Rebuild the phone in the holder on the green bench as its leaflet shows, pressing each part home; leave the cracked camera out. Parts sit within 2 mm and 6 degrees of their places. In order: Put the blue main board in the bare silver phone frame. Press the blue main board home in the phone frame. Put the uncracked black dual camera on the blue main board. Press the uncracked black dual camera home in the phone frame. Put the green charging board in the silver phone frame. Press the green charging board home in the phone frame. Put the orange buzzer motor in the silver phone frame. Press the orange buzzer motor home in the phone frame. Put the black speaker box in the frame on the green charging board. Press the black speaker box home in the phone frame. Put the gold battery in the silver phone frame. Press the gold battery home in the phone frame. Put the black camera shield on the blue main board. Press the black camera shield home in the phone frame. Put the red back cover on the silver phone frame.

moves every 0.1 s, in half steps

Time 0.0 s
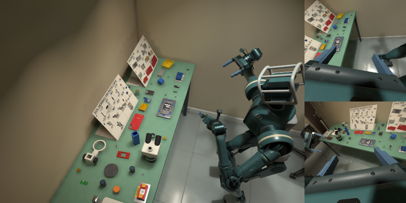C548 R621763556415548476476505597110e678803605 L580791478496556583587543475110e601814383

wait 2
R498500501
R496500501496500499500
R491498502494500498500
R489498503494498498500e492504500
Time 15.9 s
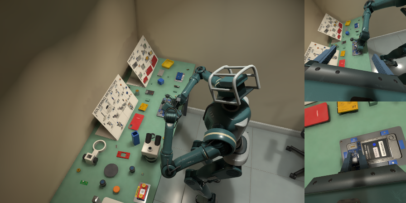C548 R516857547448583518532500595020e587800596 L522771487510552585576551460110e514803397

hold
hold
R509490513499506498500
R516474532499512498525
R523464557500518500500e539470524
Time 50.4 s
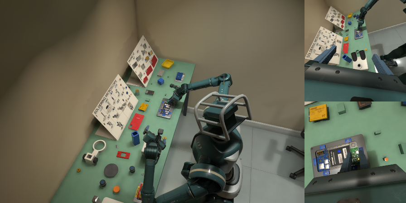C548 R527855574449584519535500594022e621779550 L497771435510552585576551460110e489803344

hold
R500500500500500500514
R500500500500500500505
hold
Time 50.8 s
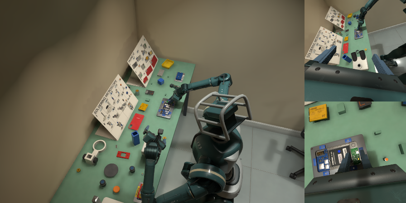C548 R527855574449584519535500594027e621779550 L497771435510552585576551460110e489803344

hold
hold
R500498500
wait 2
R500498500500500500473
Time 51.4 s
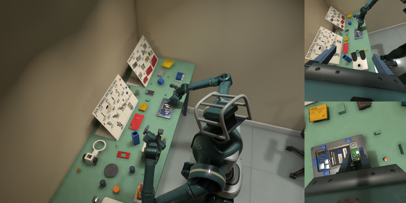C548 R527855574449584519535500594027e621779550 L497771435510552585576551460110e489803344

hold
hold
hold
hold
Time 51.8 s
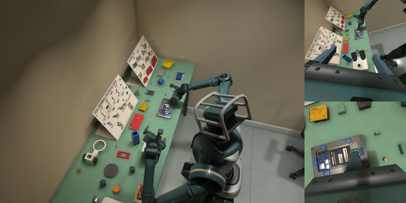C548 R527855574449584519535500594000e621779550 L497771435510552585576551460110e489803344

hold
R500502500
R500508500
R500512500
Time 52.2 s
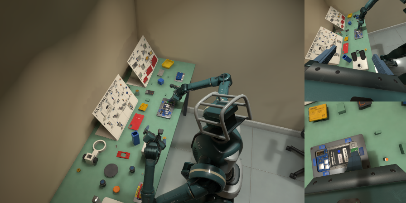C548 R527856574449584519535500594000e621779550 L497771435510552585576551460110e489803344

R500510500
hold
hold
R507484506
R513466519501498498538e520496496
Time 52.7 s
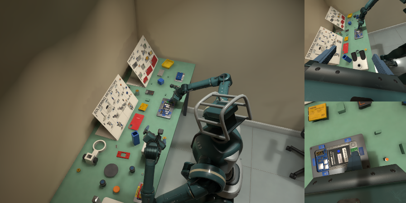C548 R527855574449584519535500594000e621778549 L497771435510552585576551460110e489803344

R527456542501496498500
R542462561499494498500
R548484569499494498500
R545506566
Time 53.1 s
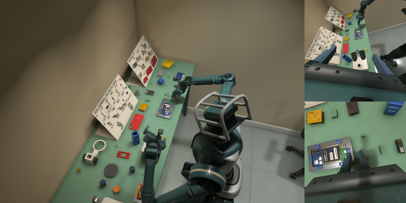C548 R534848584450585517532500595023e626776547 L497771435510552585576551460110e489803344

R534524548501498498500
R519530529
R507522511
R503506503500500500500
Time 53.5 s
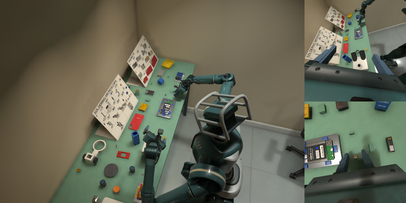C548 R541853593450585516531500595038e625777548 L497771435510552585576551460110e489803344

hold
hold
R501512496
R500522492
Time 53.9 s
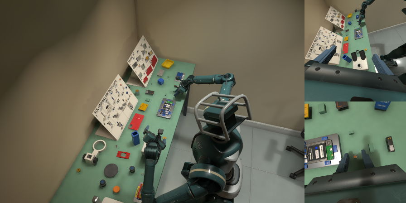C548 R541853593450585516531500595038e625777548 L497771435510552585576551460110e489803344

R500524494
R501518498
R501512498
hold
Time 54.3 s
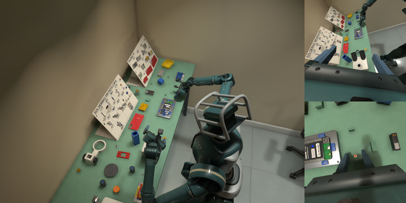C548 R541858592450585516531500595038e624778548 L497771435510552585576551460110e489803344

hold
hold
R500500500500500500469
hold
hold
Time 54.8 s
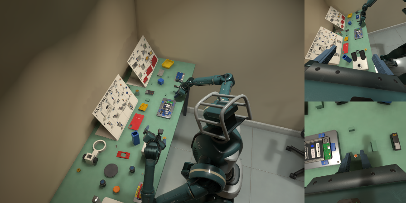C548 R541858592450585516531500595025e624778548 L497771435510552585576551460110e489803344

hold
hold
hold
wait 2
R500490500
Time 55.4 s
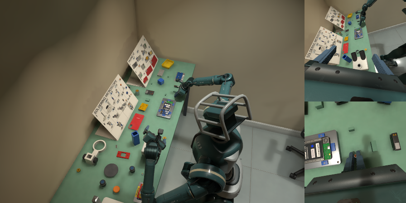C548 R541858592450585516531500595009e624778548 L497771435510552585576551460110e489803344

R500476500
R500462500
R500466500
R499476502
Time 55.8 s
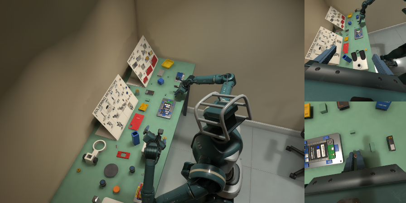C548 R541852592450585516531500595009e626776547 L497771435510552585576551460110e489803344

hold
R500498500
hold
hold
R485494487
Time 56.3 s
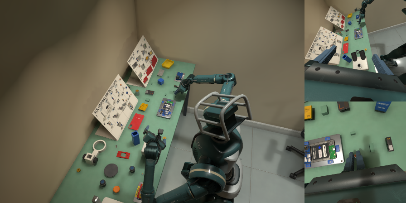C548 R541850592450585516531500595009e627776547 L497771435510552585576551460110e489803344

R464488475
R443486460500502500500
R433488453500504500500
R429500450
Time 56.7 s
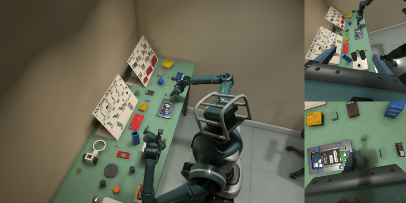C548 R532848585450585517532500595009e622778549 L497771435510552585576551460110e489803344

R433514453500502500500
R452524465500502500500
R473528479
R490518493
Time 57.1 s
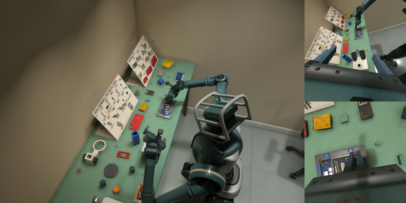C548 R519852576451585517533500594009e614782552 L497771435510552585576551460110e489803344

hold
R500500500
hold
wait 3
R500506500
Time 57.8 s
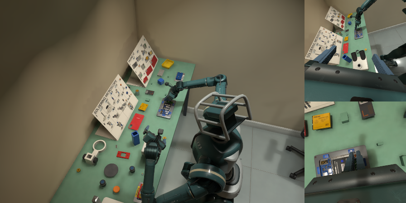C548 R518853576451585517533500594009e614783552 L497771435510552585576551460110e489803344

R498512499
R498512499
R500510500
hold
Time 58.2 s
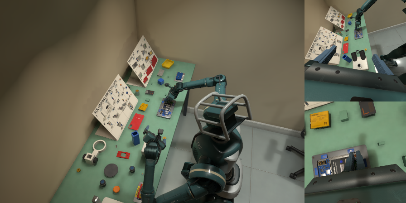C548 R518855576451585517533500594009e613783552 L497771435510552585576551460110e489803344

hold
hold
R500500500500500500505
hold
hold
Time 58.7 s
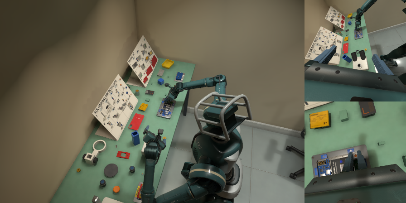C548 R518856576451585517533500594014e613783552 L497771435510552585576551460110e489803344

hold
hold
R500498500
hold
hold
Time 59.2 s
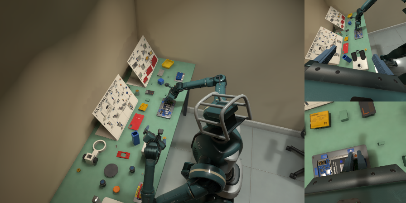C548 R518855576451585517533500594014e613783552 L497771435510552585576551460110e489803344

R500500500500500500486
hold
hold
hold
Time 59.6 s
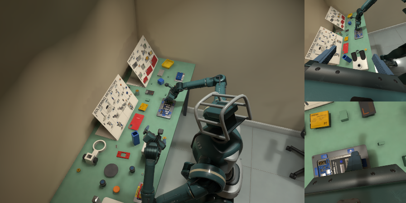C548 R518855576451585517533500594000e613783552 L497771435510552585576551460110e489803344

hold
R498504501
R495508503
R496508501
hold
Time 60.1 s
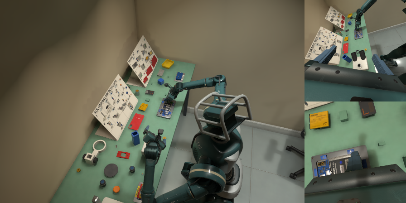C548 R517856577451585518533500594000e612784552 L497771435510552585576551460110e489803344

hold
R505490510
R512476524500500500539
R522468544
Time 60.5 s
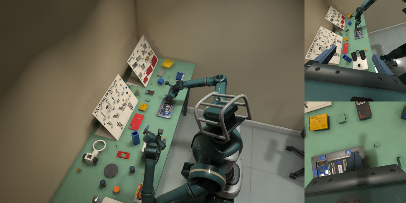C548 R519853579451585517533500594000e614783552 L497771435510552585576551460110e489803344

R533468558499498502500
R541474571499496502500
R545482580
R546490583502498501500
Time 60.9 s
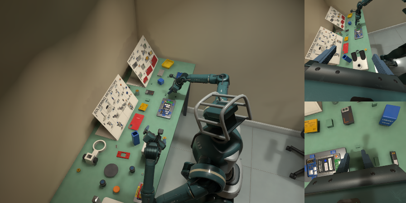C548 R529847596450585517531500595039e617780551 L497771435510552585576551460110e489803344

R548494585501498502500
R548500585499498502500
R545508580500496500500
R539518572
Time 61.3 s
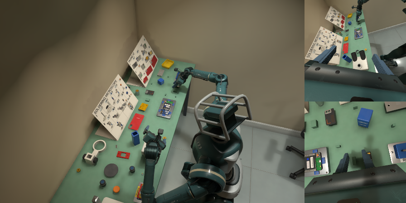C548 R538847613449584516530500595039e615782551 L497771435510552585576551460110e489803344

R534524562501498502500
R524524545
R517522528
R509514513
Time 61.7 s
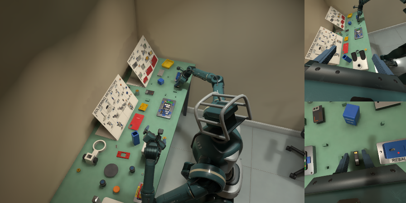C548 R544852623448584516529500596039e609786553 L497771435510552585576551460110e489803344

hold
hold
hold
R502510499500506500500
R506520495500512500500
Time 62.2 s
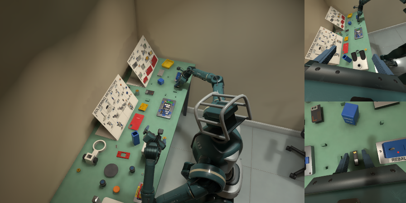C548 R545854623448584517530500595039e609786553 L497771435510552585576551460110e489803344

R506522495
R505520497
R502514499
hold
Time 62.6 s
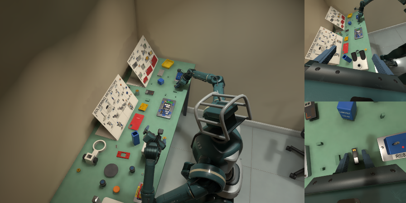C548 R546858623449584519534500594039e610786552 L497771435510552585576551460110e489803344

R500500500500502500500
hold
hold
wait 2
R498498499
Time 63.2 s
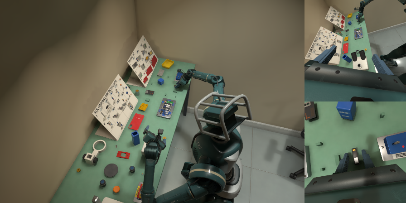C548 R546858623449584519535500594039e610786552 L497771435510552585576551460110e489803344

hold
hold
hold
R499500502500500500470
hold
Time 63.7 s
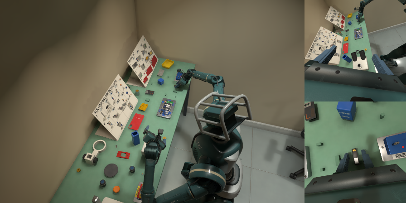C548 R545858623449584519535500594033e610786552 L497771435510552585576551460110e489803344

hold
hold
hold
hold
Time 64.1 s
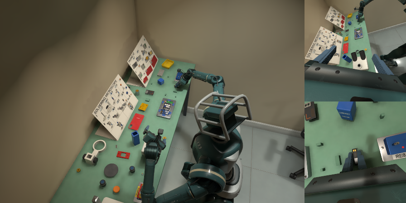C548 R545858623449584519534500594014e610786552 L497771435510552585576551460110e489803344

R500492500
R500476500500500500495
R500466500
R501466498
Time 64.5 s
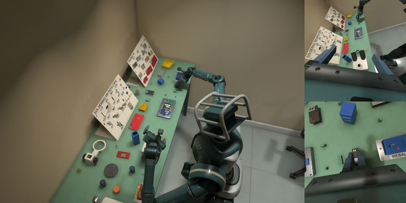C548 R545853623449584519534500594014e611785552 L497771435510552585576551460110e489803344

R500474500
hold
hold
hold
hold
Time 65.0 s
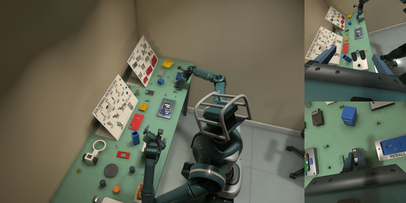C548 R545850623449584519535500594014e612784552 L497771435510552585576551460110e489803344

R493494481500498500500
R485486458
R478484435
R468488417500498500500
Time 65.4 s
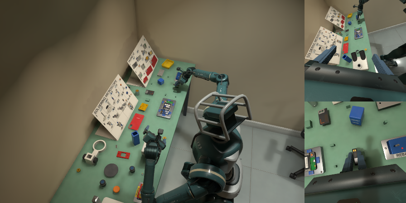C548 R543848616449584519534500594014e617780551 L497771435510552585576551460110e489803345

R463492406
R463492401
R461498399
R461504399498498499500
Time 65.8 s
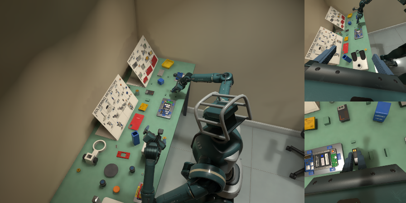C548 R534847593448583518533500594014e623776549 L497771435510552585576551460110e489803345

R465514406
R470522420500498500500
R476526441
R486524462
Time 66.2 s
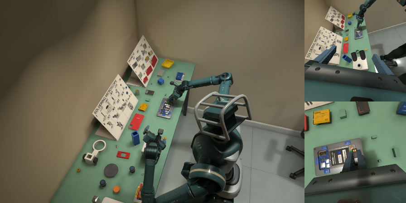C548 R526851575448584518531499595014e621776549 L497771435510552585576551460110e489803345

R493516481
hold
hold
hold
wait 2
